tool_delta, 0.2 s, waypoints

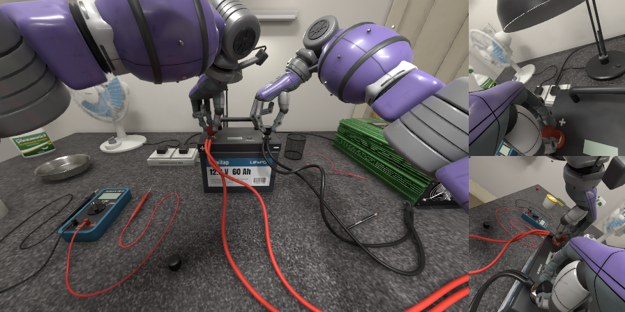R 93 136 414, -1 100 0, -100 -1 -2, 14, tips 16 33 123, 23 61 124, 5 63 125, -10 41 61. L -62 133 412, 0 100 0, 69 0 -72, 14, tips 15 -33 123, 25 -61 125, 6 -63 125, -10 -40 62. Base. Head 0 29. Camera 347, 0 48 88, 100 0 0

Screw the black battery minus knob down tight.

R500501499500500508486t502526489i498489497m500486494r500500497 L499500499500500508487t504471487i496516494m499518492r500500497 B500500500
